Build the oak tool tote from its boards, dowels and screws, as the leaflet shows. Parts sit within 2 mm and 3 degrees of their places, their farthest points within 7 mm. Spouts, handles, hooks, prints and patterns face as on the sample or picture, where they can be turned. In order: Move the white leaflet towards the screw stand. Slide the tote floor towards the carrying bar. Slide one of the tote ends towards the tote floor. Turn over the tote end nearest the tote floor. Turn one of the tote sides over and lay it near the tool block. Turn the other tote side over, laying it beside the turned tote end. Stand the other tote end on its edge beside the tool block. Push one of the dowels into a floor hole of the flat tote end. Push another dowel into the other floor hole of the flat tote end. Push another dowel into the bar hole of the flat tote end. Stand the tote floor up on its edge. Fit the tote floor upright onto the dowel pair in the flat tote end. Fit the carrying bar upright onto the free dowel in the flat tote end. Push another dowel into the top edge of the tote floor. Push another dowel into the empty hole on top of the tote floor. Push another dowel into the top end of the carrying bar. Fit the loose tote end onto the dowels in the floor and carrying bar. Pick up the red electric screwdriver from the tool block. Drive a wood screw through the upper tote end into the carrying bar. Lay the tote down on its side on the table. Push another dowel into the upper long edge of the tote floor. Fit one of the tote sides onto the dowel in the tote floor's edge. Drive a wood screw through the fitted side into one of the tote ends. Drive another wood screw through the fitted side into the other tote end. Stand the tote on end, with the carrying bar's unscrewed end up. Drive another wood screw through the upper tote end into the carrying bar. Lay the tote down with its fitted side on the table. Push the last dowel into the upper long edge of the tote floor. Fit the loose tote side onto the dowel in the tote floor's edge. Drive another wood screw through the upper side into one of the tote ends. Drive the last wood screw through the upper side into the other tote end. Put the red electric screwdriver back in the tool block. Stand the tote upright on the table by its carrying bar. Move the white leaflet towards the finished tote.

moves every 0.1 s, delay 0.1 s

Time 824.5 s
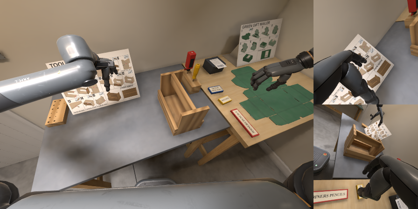C553 R618598345500600499403501524040t517519623i526575625m506575625r485575621e620531261 L446596354499600500498500400096t516511622i529396624m506396624r482395621e377553269 E497553

B536500500
B524500500
B511500500
hold
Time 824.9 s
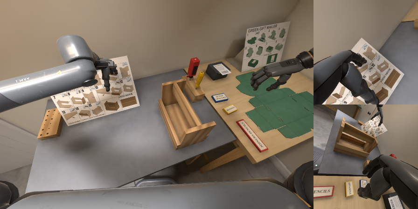C554 R618599344500600499403501524040t517519623i526575625m506575625r485575621e620531259 L446596353499600499498499400096t516511622i529396624m506396624r482395621e377553267 E497553

hold
hold
hold
hold
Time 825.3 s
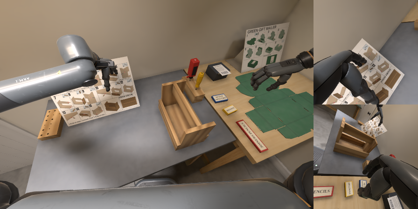C553 R618598345500600499403500524040t517519623i526575625m506575625r485575621e620531262 L446595354499600500498500400096t516511622i529396624m506396624r482395621e377554270 E497553

hold
hold
hold
L495485504498498499500t500492501i499506500m500505500r500503500
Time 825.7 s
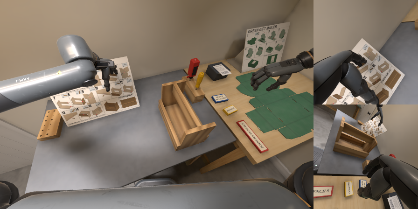C554 R618598345500600499403501524040t517519623i526575625m506575625r485575621e620531260 L446596354499600500498500400096t516511622i529396624m506396624r482395621e377553269 E497553

L489471510495497499500t500486501i499511500m500511500r501509500
L482460516492495499500t500486501i499512500m500512500r501511500
L478457520490494498500t500489500i499512500m500512500r501511500
L472463524488492497500t500488500i499513500m500512500r501511500
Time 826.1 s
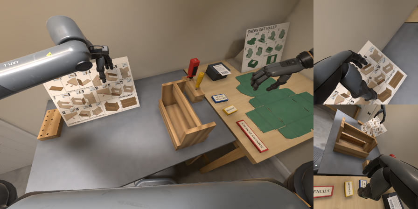C553 R618598345500600499403501524040t517519623i526575625m506575625r485575621e620531261 L442586358500600493502493400075t517498624i528407625m506406624r483404621e378550272 E497553

L467475528486490497500t500488500i499512500m500512500r501511500
L464488531485489497500t500495500i500505500m500510500r501511500
L463499532484489497500t500497500i500504500m500505500r500504500
L464512531485490498500t500498500i500502500m500503500r500505500
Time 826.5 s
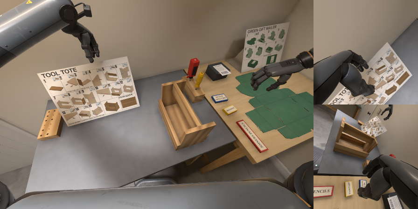C553 R618598345500600499403501524040t517519623i526575625m506575625r485575621e620531261 L429574369507596474515473405049t517486624i526421625m506420624r484418621e385546282 E497553

L466522529486490498500t501494500i500505500
L472525523489492499500t500499500i500501500r500502499
L479521516493494499500i500499500r500501499
L488513508497496500500t500501500
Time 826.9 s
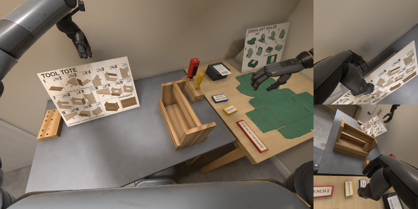C553 R618598345500600499403501524040t517519623i526575625m506575625r485575621e620531260 L415581380515588455526453416042t517482624i526425625m506423624r485422621e397547294 E497553

hold
L499500499500500501500
hold
hold
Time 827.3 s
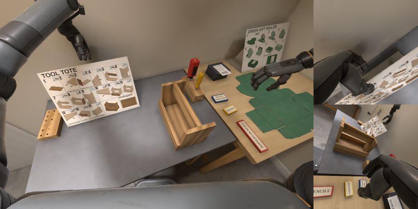C553 R618598345500600499403501524040t517519623i526575625m506575625r485575621e620531261 L412584383517587453528450418044t517483624i526423625m506423624r485423621e400547297 E497553

hold
hold
L499500501
hold
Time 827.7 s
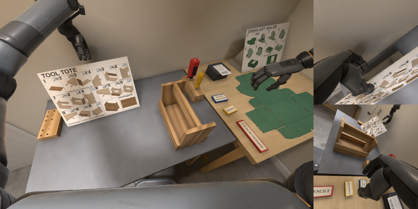C553 R618598345500600499403501524040t517519623i526575625m506575625r485575621e620531261 L412584382516587453528450418044t517483624i526423625m506423624r485423621e400547296 E497553

hold
hold
L502510495500499500500
L504519490500498500500
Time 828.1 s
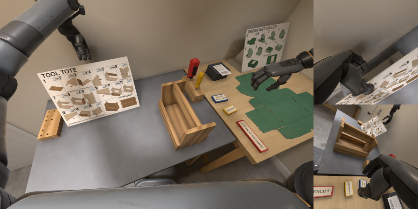C553 R618598345500600499403501524040t517519623i526575625m506575625r485575621e620531261 L412584383516587453529450418044t517483624i526423625m506423624r485423621e401547297 E497553

L503520489e486506489
L502516491500499500500e489504489
L503515492
L503513493
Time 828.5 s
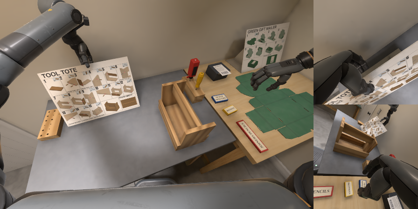C553 R618598345500600499403501524040t517519623i526575625m506575625r485575621e620531261 L414592378517587453530450419044t517483624i526423625m506423624r485423621e396550293 E497553

L502507496
hold
hold
hold
hold
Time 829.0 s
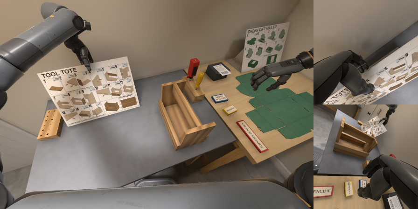C553 R618598345500600499403501524040t517519623i526575625m506575625r485575621e620531261 L415595377517587453530450419044t517483624i526423625m506423624r485423621e394552291 E497553

hold
hold
L500499499
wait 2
L500500500
Lt500497500i500503500m500503500r500502500
Lt500495500i500505500m500505500r500504500
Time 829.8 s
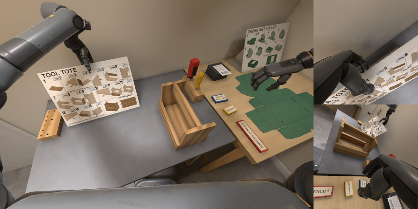C553 R618598345500600499403501524040t517519623i526575625m506575625r485575621e620531261 L415595377517587453530450419044t517483624i526423625m506423624r485423621e393552291 E497553

Lt500495500i500505500m500505500r500504500
Lt500495500i500505500m500505500r500504500
Lt500495500i500505500m500505500r500504500
Lt500495500i500505500m500505500r500504500
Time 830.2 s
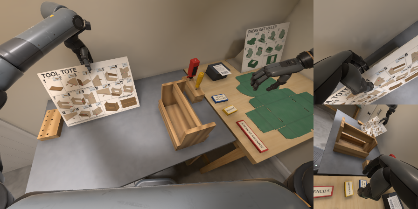C553 R618598345500600499403501524040t517519623i526575625m506575625r485575621e620531261 L415595377517587453530450419031t517477624i526429625m506430624r485428621e393552291 E497553

Lt500495500i500505500m500505500r500504500
Lt500495500i500505500m500505500r500504500
Lt500495500i500505500m500505500r500504500
Lt500495500i499505500m500505500r500504500
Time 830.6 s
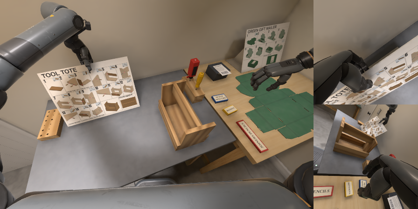C553 R618598345500600499403501524040t517519623i526575625m506575625r485575621e620531261 L415595377517587453530450419019t517471624i525436625m506436625r486433621e393552291 E497553

Lt500495500i499505500m500505500r500504500
Lt500495500i499506500m500505500r500504500
Lt500494500i499506500m500505500r500504500
Lt500494500i499506500m500505500r500504500
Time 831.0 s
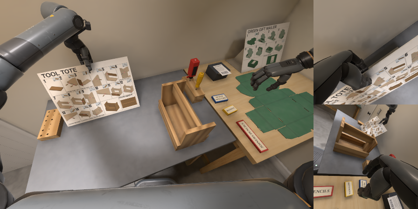C553 R618598345500600499403501524040t517519623i526575625m506575625r485575621e620531261 L415595377517587453530450419006t517465624i524442625m506442625r486438621e393552291 E497553

Lt500494500i499505500m500505500r500504500
Lt500494498i500504498m500501499r501506500
Lt502483493i499510495m500504497r501510500
Lt504472486i499516492m500507495
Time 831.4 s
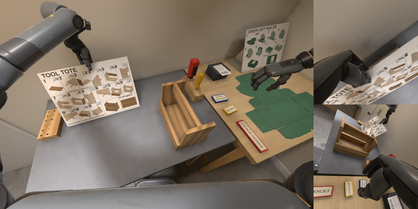C553 R618599345500600499403501524040t517519623i526575625m506575625r485575621e620531261 L415595377517587453530450419000t517462624i524446625m506445625r487444621e394552291 E497553

Lt504469484i499518491m500509495r500504498
Lm500509496r501507497
hold
Lt505471485r500505498
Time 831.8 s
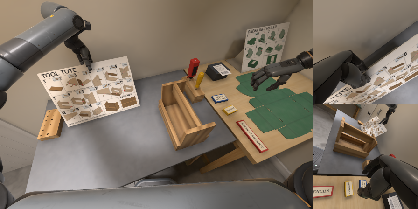C553 R618598345500600499403501524040t517519623i526575625m506575625r485575621e620531261 L415595377517587453530450419000t516460623i524447624m506446624r487446621e394552291 E497553

Lr500506497
hold
L500497500
L500495500
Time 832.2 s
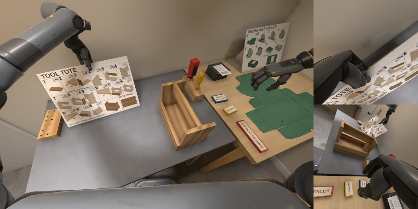C553 R618598345500600499403501524040t517519623i526575625m506575625r485575621e620531261 L415595377517587453530450419000t517460623i524447624m506446624r487447621e394552291 E497553

L500494500
L500495500
L500496500500499500500
L500497500
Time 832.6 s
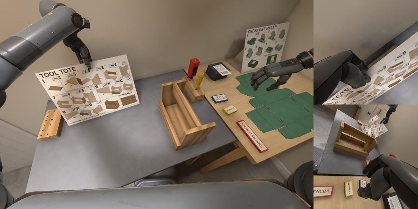C553 R618598345500600499403501524040t517519623i526575625m506575625r485575621e620531261 L415593377517587453530450419000t517460623i524447624m506446624r487447621e394551291 E497553

hold
hold
L502487498
L504477494
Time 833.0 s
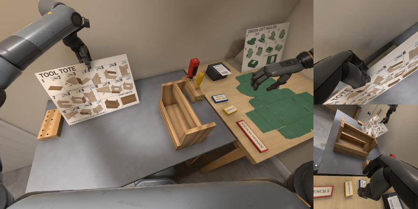C553 R618598345500600499403501524040t517519623i526575625m506575625r485575621e620531261 L415593377518587453531450419000t517460623i524447624m506446624r487447621e394551291 E497553

L511480483
L518491472500501500500
L522497466
L522498465499501500500
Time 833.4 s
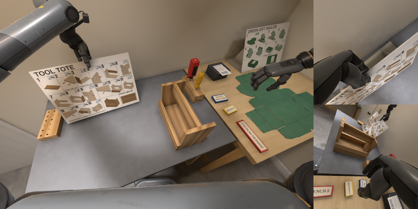C553 R618599345500600499403500524040t517519623i526575625m506575625r485575621e620531261 L420586368517587454530451418000t517461623i524447624m506447624r487448620e389549287 E497553

L523498466
L523499467e488494483
L523499467499501500500
L523499466
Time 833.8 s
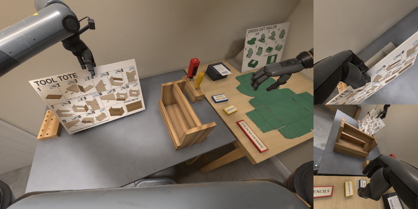C553 R618598345500600499403501524040t517519623i526575625m506575625r485575621e620531261 L430586354516587454530451418000t517461623i524447624m506447624r487448620e383548279 E497553

L523499466
L523499466
L521501470499501499500
L516505476
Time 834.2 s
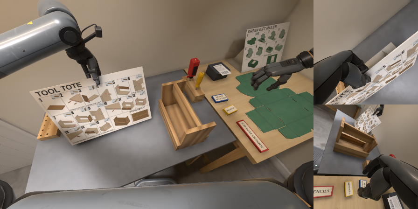C553 R618598345500600499403501524040t517519623i526575625m506575625r485575621e620531261 L440586339516587454529451418000t517461623i524447624m506447624r487448620e380546273 E497553

L510512486
L503515495
L500511499
L500504500
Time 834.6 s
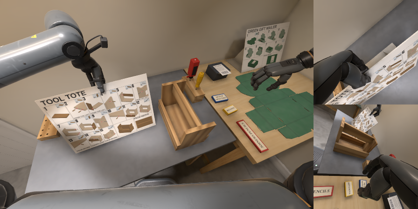C553 R618598345500600499403501524040t517519623i526575625m506575625r485575621e620531261 L443591334516587453528450418000t517461623i524447624m506447624r487448621e378547271 E497553

hold
hold
L500502499t506470485i499517492m500507496
L499503500500501501500
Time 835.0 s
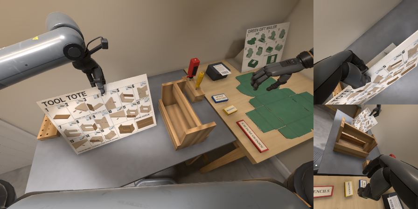C553 R618598345500600499403501524040t517519623i526575625m506575625r485575621e620531261 L443592334516587453528450418000t517461623i524447624m506447624r487448620e378548271 E497553

L499503500
hold
hold
hold
L501501499t502484494i499509497m500503499r500502499
